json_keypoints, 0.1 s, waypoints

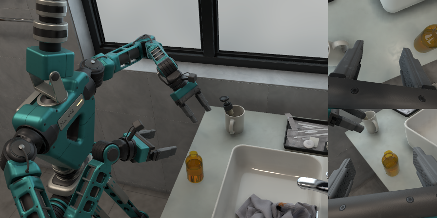R 412 -8 258, 44 78 -44, 86 -51 -4, 94. L 467 237 187, 61 -22 -76, -51 -85 -17, 60. Camera 803 -792 1063, -33 72 -61, 93 34 -11
{"right": {"points": [358.7, -101.8, 310.9, 362.9, 20.8, 260.1, 461.0, -37.2, 256.0]}, "left": {"points": [393.2, 263.3, 278.3, 446.5, 203.6, 180.4, 486.8, 271.0, 193.6]}}

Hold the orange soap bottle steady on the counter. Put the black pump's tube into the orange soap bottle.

{"right": {"points": [366.8, -86.4, 260.0, 377.3, 38.0, 214.6, 473.3, -23.3, 211.9]}, "left": {"points": [412.4, 311.8, 287.6, 452.4, 257.4, 180.2, 501.2, 321.2, 197.5]}}
